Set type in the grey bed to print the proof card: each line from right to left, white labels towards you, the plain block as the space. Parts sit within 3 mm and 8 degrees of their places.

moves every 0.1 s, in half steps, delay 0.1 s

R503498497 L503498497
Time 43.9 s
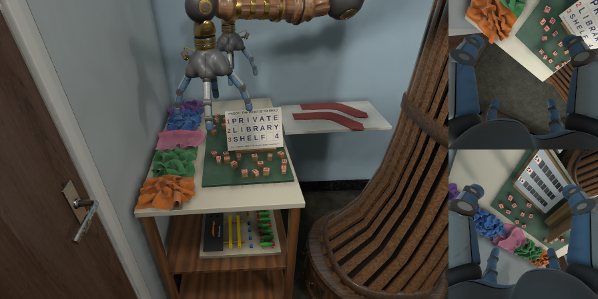C534 R496609565500600499495499400195t500390679i609500679m500609679r391500679e599545583 L481594444500600500504500600195t500610679i610500679m500390679r390500679e582530473

Ri503500499r497500499
Ri513500494r487500494
Ri523500489r477500489
Ri526500486r474500486
Ri522500486r478500486
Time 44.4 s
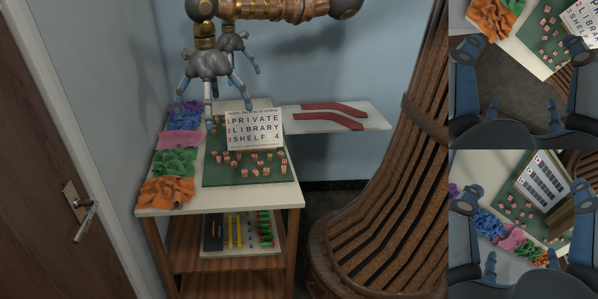C534 R496609565500600499495499400195t500390679i626500672m500609679r374500672e599545583 L481593444500600500504500600195t500610679i610500679m500390679r390500679e581530473

Ri515500488r485500488
hold
hold
hold
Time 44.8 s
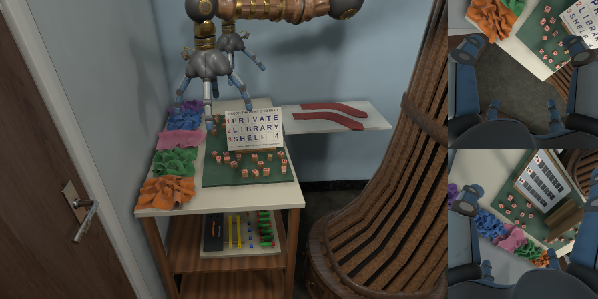C534 R496609565500600499495499400195t500390679i644500658m500609679r356500658e599545583 L481593444500600500504500600195t500610679i610500679m500390679r390500679e581530473

B498505500
B495516500
B492526500
R504492489 B492527500
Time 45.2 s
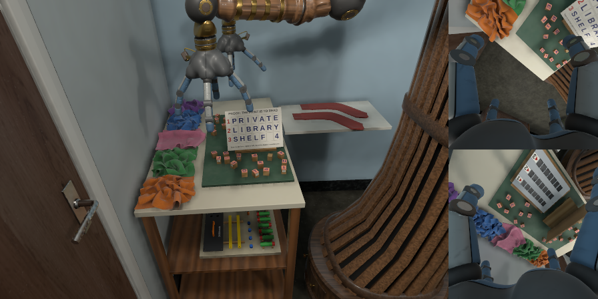C534 R497609562500600499495499400195t500390679i646500657m500609679r354500657e599545580 L482594441500600499504501600195t500610679i610500679m500390679r390500679e582530470

B495517500
hold
hold
L496500521
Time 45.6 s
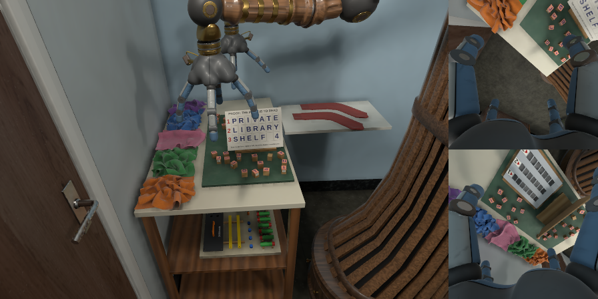C534 R499608552500600500496500400195t500390679i646500657m500609679r354500657e601544572 L485593431500600501504499600195t500610679i610500679m500390679r390500679e584530462

hold
hold
hold
hold
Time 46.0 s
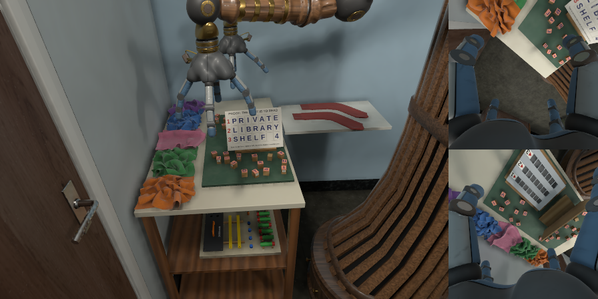C534 R498609556500600499495499400195t500390679i646500657m500609679r354500657e601544573 L483594436500600499505501600195t500610679i610500679m500390679r390500679e584530463

hold
hold
R502500510500504500500t500501500m500499500 L506498519499518503500t500499500i499500500m500501500r501500500
R506498517500508500500t500507500m500494500 L514498535495540504500t500493500i493500500m500507500r507500500
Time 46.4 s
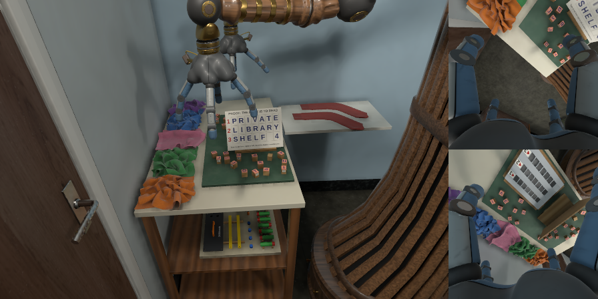C534 R498608554500600500495500400195t500390679i646500657m500609679r354500657e601544573 L484593434500600500506500600195t500610679i610500679m500390679r390500679e584530463

R510496526500512500500t500512500m500488500 L524496553493564508500t500488500i488500500m500512500r512500500
R513492534500516500500t500511500m500489500 L531494567491584509500t500489500i489500500m500511500r512500500
R512492536500518500500t500509500m500489500 L532494576486594508500t500492500i489500500m500511500r511500500
R510494537501516502500t500506500m500489500 L531496578484594507500t500495500i489500500m500511500r511500500e551536481
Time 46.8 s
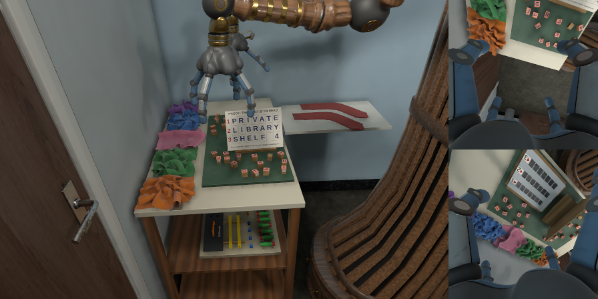C534 R500608562500600499485499401175t500403679i646500657m500597679r354500657e603545573 L488593448493600495556508582175t500597679i597500679m500403679r403500679e595537461

R510496537501516502500t500505500m500489500 L529498579483594506500t500495500i489500500m500511500r511500500e542530481
R509496540502518499500t500505500m500489500 L529496579481594502500t500494500i489500500m500511500r511500500e534526478
R509496540502518499500t500507500m500489500 L531496578478592501500t500493500i489500500m500511500r511500500e525522478
R510494537500518500500t500508500m500489500 L530496581477592502500t500492500i489500500m500511500r511500500e522518481
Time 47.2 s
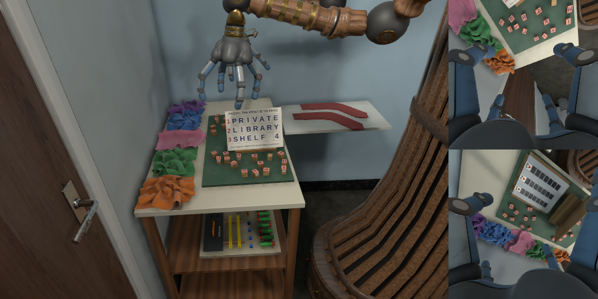C534 R502607571500600500472500404154t500410679i646500657m500584679r354500657e606545574 L494592465483598489596519522154t500590679i584500679m500416679r416500679e606545456

R513494538500518500500t500508500m500489500 L531494578476592500500t500492500i489500500m500512500r512500500e516514486
R513494538500518500500t500508500m500489500 L531494578472592497500t500491500i488500500m500512500r512500500e509510491
R510494537500518500500t500508500m500489500 L531496578470590496500t500491500i488500500m500512500r512500500e503504497
R510494537502518499500t500508500m500488500 L529494579468588497500t500491500i488500500m500512500r512500500e501498502
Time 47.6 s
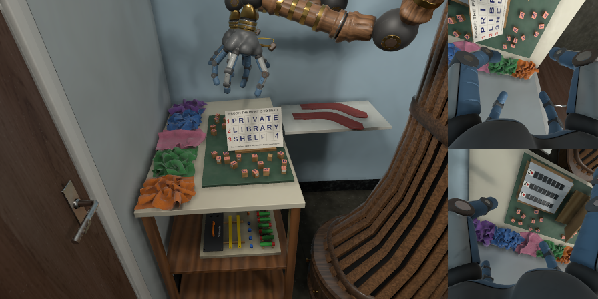C534 R504607579500600499459499409131t500420679i646500657m500571679r354500657e608545575 L500591483474595483585515450130t500579679i570500679m500430679r430500679e611549452

R511494539503516501500t500508500m500488500 L529494579467588495500t500491500i488500500m500512500r512500500e500494509
R511496539501516502500t500508500m500488500 L531496578464588492500t500490500i488500500m500512500r512500500e498490514
R511496539500518500500t500511500m500487500 L531496578461588491500t500488500i488500500m500512500r512500500e495486518
R511494539502518499500t500512500m500487500 L532494580459586492500t500488500i487500500m500513500r513500500e492484521
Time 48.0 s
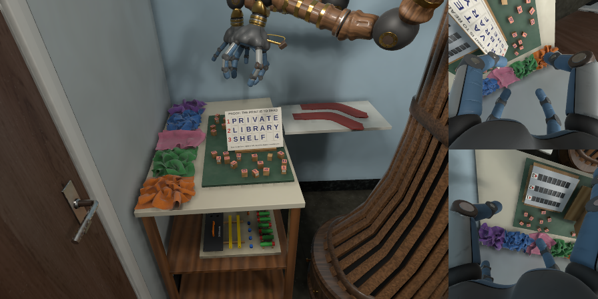C534 R506606589500600499447499415106t500431679i646500657m500557679r354500657e609544577 L506590501465591478535491407104t500567679i556500679m500444679r444500679e612549453

R510494537502518499500t500512500m500487500 L532494580458584490500t500488500i487500500m500513500r513500500e490480526
R510494537500518500500t500513500m500487500 L531494578456584489500t500487500i487500500m500513500r512500500e490474531
R510494537500516500500t500513500m500487500 L528494575455580488500t500487500i494500500m500506500r506500500e488470536
R511496534501516502500t500513499m500486499 L528496571457574489500t500487500i495500500m500505500r505500500e486468537
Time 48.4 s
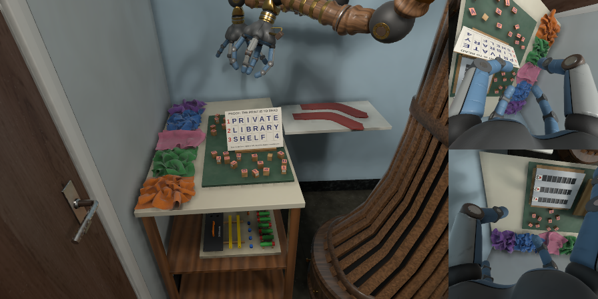C534 R508605599500600499435500424071t500449679i646500657m500539680r354500657e610543579 L513589521455585472465455418070t500549679i540500679m500460679r460500679e610544459

R509496525503512501500t500513499m500486499 L521496552467554491500t500497499i497500499m500503499r503500499e489474529
R506496513502506499500t500513500m500488500 L516496530480532494500t500492497i485500495m500514495r514500495
R503496503500502500500t500511500m500495500 L509496509492516497500t500497500i499500500m500501500r501500500
Rt500511500m500496500 L502496499
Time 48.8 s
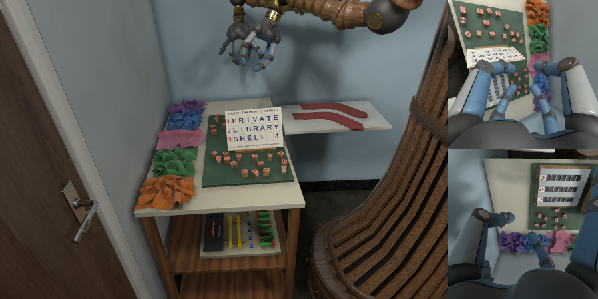C534 R509605603500600500430500428041t500465679i646500657m500525679r354500657e610543579 L516589530451582470441444441052t500540678i531500677m500468677r468500677e609540463

Rt500507500m500498499 Lt500498501
R503498497t500506497i498500502m500487494r502500502
Rt500501500i501500500m500499500r499500500 Lt500498500
Rt500501500m500499500
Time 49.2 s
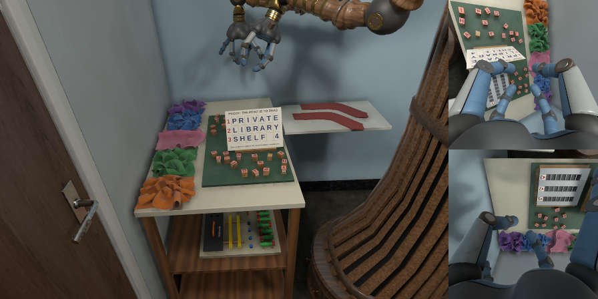C534 R509605603500600500430500428026t500473677i645500658m500519676r355500658e610543579 L516589529451582471441445441056t500538679i537500679m500463679r463500679e609541463

R503496497t500511496i496500503m500488494r504500503 L503496497
R505496496t500500501i499500500m500503501r501500500 L505496496
Rt500500501m500501500
Rt500497503i503500498m500510504r497500498
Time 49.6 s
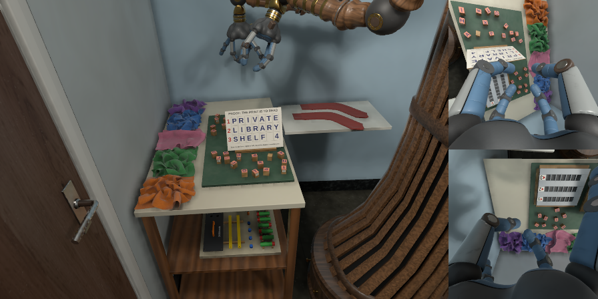C534 R509605603500600500430500428020t500477677i643500659m500516676r357500659e611543579 L516589529451582471441445441055t500538679i537500679m500463679r463500679e609541463

Rt500501501 L503498497
Rm500504502
R501500497 L503500497
R503510497e494508505 L503510497e494504507
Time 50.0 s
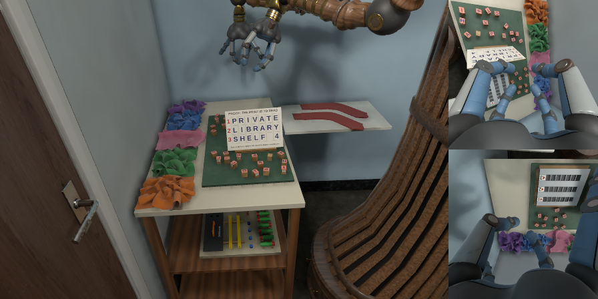C534 R509605603500600500430500428027t500476679i646500657m500523679r354500657e611543579 L516589529451582471441445441055t500538679i537500679m500463679r463500679e609541463

R503524497e495522504 L503526497e494520507
R502536499e495534502 L501538497e494532507
R502546499e494540501 L502546499e494534507
R501546497e496540500 L501546497e496536506
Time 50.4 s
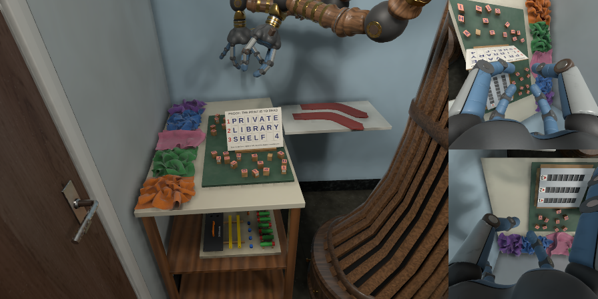C534 R509612603500600500430500428028t500476679i646500658m500524679r354500658e611548579 L516596529451582471441445441055t500538679i537500679m500463679r463500679e609546463

R503542497e496540500 L503542497e495536504
R503538497e495538502 L503538497e495534504
R503536497e495536502 L503538497e496534506
R504536498e495536502 L503536497e496534506
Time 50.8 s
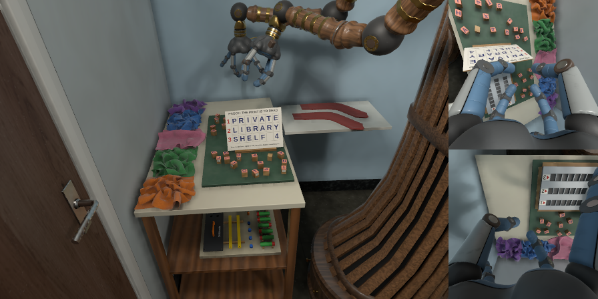C534 R509622602500600500430500428028t500476679i646500658m500524679r354500658e611557579 L516605529451582471441445441055t500538679i537500679m500463679r463500679e609555462

R504536498e495536502 L504536498e494534507
R502536499e495536502 L502536499e494534507
R501536497e495536502 L501538497e494534507
R503538497e495536502 L503538497e495534504
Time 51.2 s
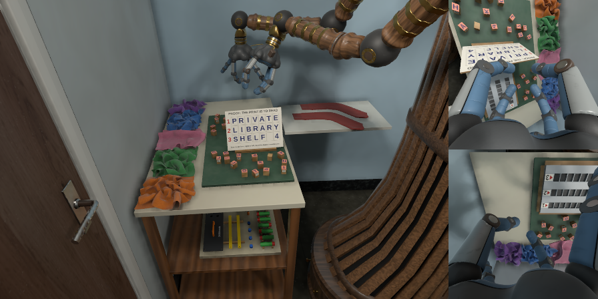C534 R509632603500600500430500428028t500476679i646500658m500524679r354500658e611568579 L516615529451582471441445441055t500538679i537500679m500463679r463500679e609566463

R503532497e495536502 L503534497e496534506
R504520498e494532505 L503522497e497530508
R502506499e494516505 Le495514509
Re494500505
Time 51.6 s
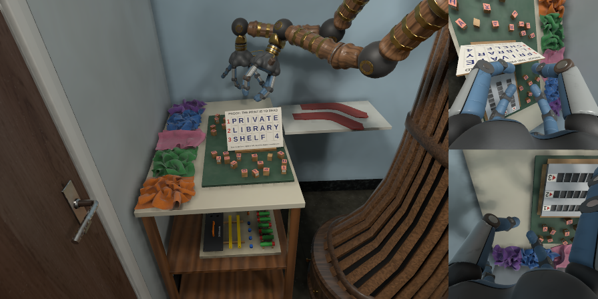C534 R509637603500600500430500428028t500476679i646500658m500524679r354500658e611574579 L516621529451582471441445441055t500538679i537500679m500463679r463500679e609572463

hold
R503500497
L501500497
hold
L503500497496500500500
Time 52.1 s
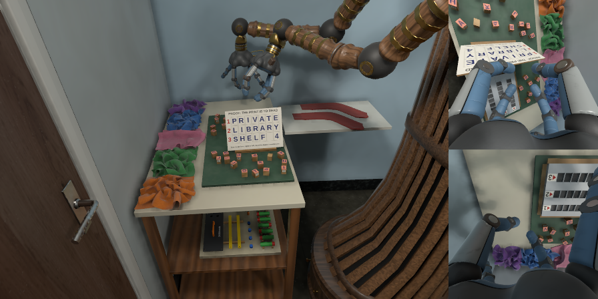C534 R509637603500600500430500428028t500476679i646500658m500524679r354500658e611575580 L516621529451582471441445441055t500538679i537500679m500463679r463500679e609573463

L504502494489502500500
L506504493485504500500
L507506492484504498500
L507508490485502500500
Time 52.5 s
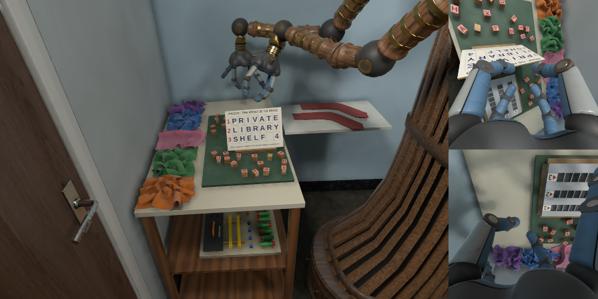C534 R509637603500600500430500428028t500476679i646500658m500524679r354500658e611575580 L517621528451580466440441446055t500538679i537500679m500463679r463500679e608571464

L506510489487502501500
L506512489491502500500
L505518487
L503526483498500501500
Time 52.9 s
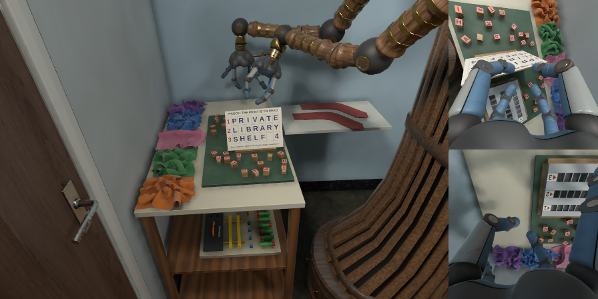C534 R509637603500600500430500428028t500476679i646500658m500524679r354500658e611575580 L517624526450577459439436453055t500538679i537500679m500463679r463500679e607570465

L503534477
L502538475
L502540475
L502532479
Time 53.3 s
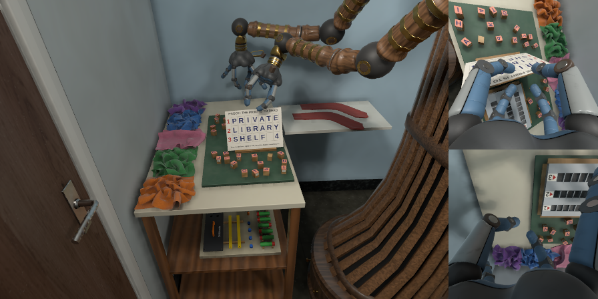C534 R509637603500600500430500428028t500476679i646500658m500524679r354500658e611575580 L518631522450576458440435454055t500538679i537500679m500463679r463500679e607573462

L503526483
L503516488
L501508493
L500502496
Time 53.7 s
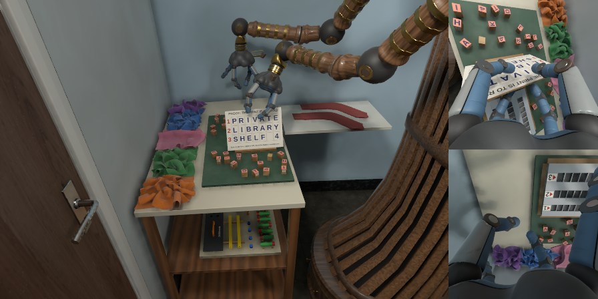C534 R509637603500600500430500428028t500476679i646500658m500524679r354500658e611575580 L518638519450576458440435454055t500538679i537500679m500463679r463500679e608576459

hold
hold
Lt500497500i497500500m500503500r503500500
Lt500492500i491500500m500509500r509500500
Lt500488500i488500500m500512500r512500500
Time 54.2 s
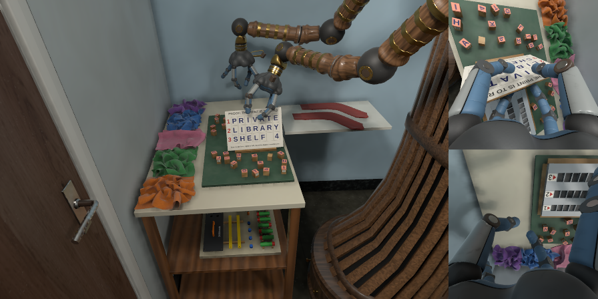C534 R509637603500600500430500428028t500476679i646500658m500524679r354500658e611575580 L517638519450576458440435454054t500537679i537500679m500463679r463500679e608576459

Lt500488500i487500500m500513500r513500500
Lt500488500i487500500m500513500r513500500
Lt500488499i487500499m500513499r513500499
Lt500496498i493500497m500507497r507500497
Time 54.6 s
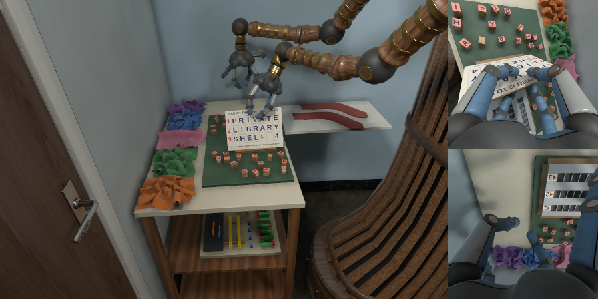C534 R509637603500600500430500428028t500476679i646500658m500524679r354500658e611575580 L517638519450576458440435454026t500523679i523500680m500477680r477500680e608576459

Lt500487493i479500488m500521488r521500488
Lt500479486i468500477m500532477r532500477
Lt500476485i467499475m501533475r533500475
Lt500484490i476498484m501525483r525501483
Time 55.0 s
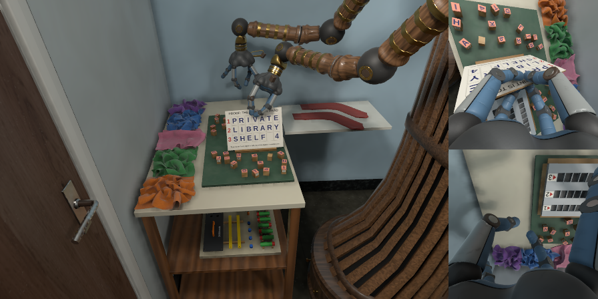C534 R509637603500600500430500428028t500476679i646500658m500524679r354500658e611575580 L517638519450576458440435454005t500513676i511501675m499488676r488499676e608576459

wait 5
Li477497483r525503482
hold
hold
hold
hold
Li477496484m502525483
hold
hold
hold
L504490498
L504480498i477495484r525504483
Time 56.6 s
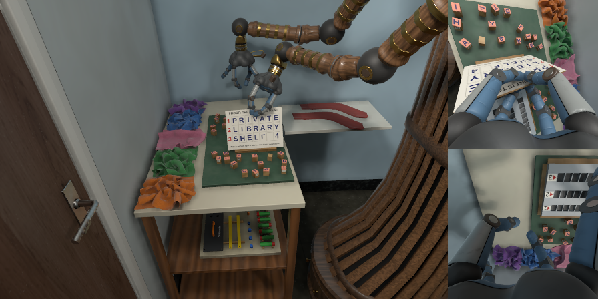C534 R509637603500600500430500428028t500476679i646500658m500524679r354500658e611575580 L517638519450576458440435454005t500512676i511501675m499488676r488499676e608576459

L503466497
L501456493
L500444476t500483489i475495482m502527481r527504481e508506494
L498440448t500480486i471495478m502531477r530504477e513520476
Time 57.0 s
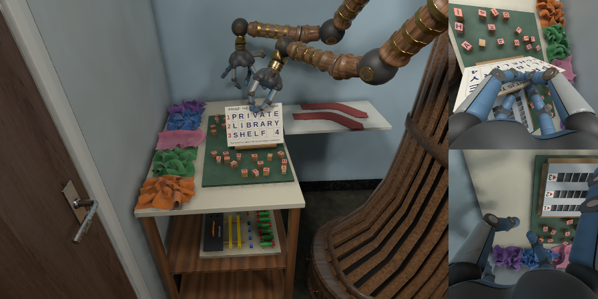C534 R509637603500600500430500428028t500476679i646500658m500524679r354500658e611575580 L517632518450576459439435453005t500512676i511501675m499488676r488499676e608576458

L495448412t500477484i468495474m502534473r534504473e513538450
R502496495500502500500 L491460383t500476483i466495472m502536471r535504471e511546431
R500498485500508500500 L488466372e510546425
R498500470502514499500 L488466372e508540426
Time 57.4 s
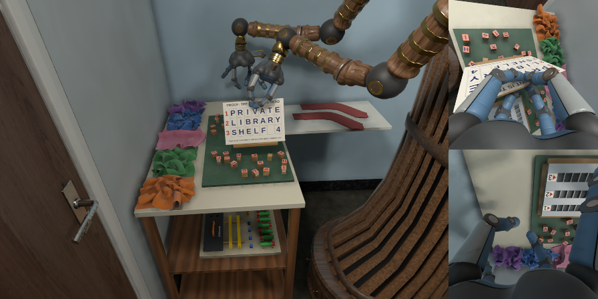C534 R509637602500600499430499429028t500476679i646500658m500524679r354500658e611575579 L516621501450577460439436453004t500512676i511501675m499488676r489499676e612585446

R496502453502524499500 L488476372e508534426
R495502441500532500500 L490486371e508530426
R492504433500536500500 L490494371i467494473m503535471e509528423
R491504432500536500500 L491498373e512526424
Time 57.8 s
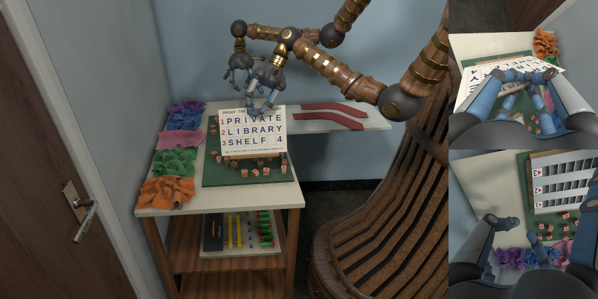C534 R508638593500600500418500442028t500476679i646500658m500524679r354500658e610578574 L513616473450577460439436453004t500512676i511501675m499489676r489499675e615594428

R492504433500536500500 L489498373
R492504433500536500500 L488498372
R492504433500536500500 L491498373
R494504433500536500500 L491500373
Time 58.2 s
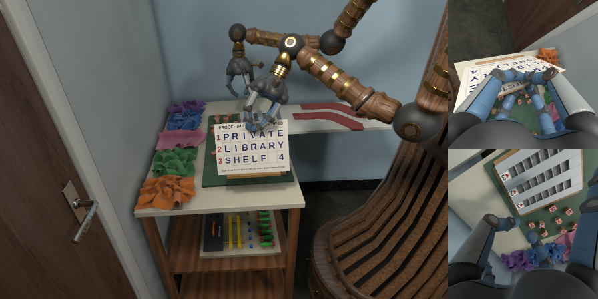C534 R505639579500600500405500467028t500476679i646500658m500524679r354500658e607584565 L510615445450577459439436453004t500512676i511501675m499488676r489499675e618599409

R492504433501536502500 L489498373
R491504432501536502500 L491498373
R494504433500536500500e487508471 L491498373t499477483i467493473r535505471
R492502433500536500500 L491498374
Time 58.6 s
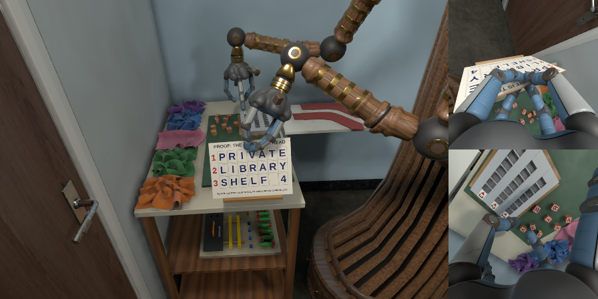C534 R503641564500600500400500495028t500476679i646500658m500524679r354500658e606588556 L507616417450577459439436453004t500512676i511501675m499488676r489499675e623601393

R492504433500536500500 L489496373
R492504433500536500500 L489498373e520498452
R493502435500534500500 L491498373
R493502437500532500500 L491498374
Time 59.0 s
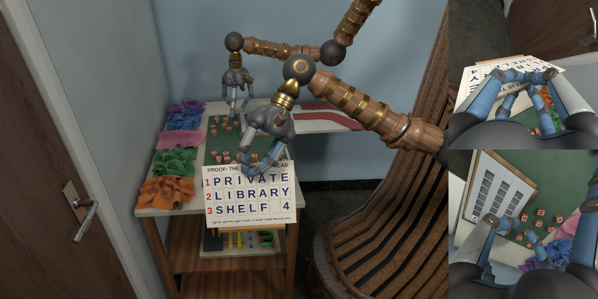C534 R501642550500600500403500524028t500476679i646500658m500524679r354500658e603590549 L505616390451577459439436453004t500512676i511501675m499488676r489499675e629601381

R495502454501524502500 L492498376
R497502475501514502500 L492496385
R501500488498506501500 L495496417t499477483i467492473m504535471
L497498451
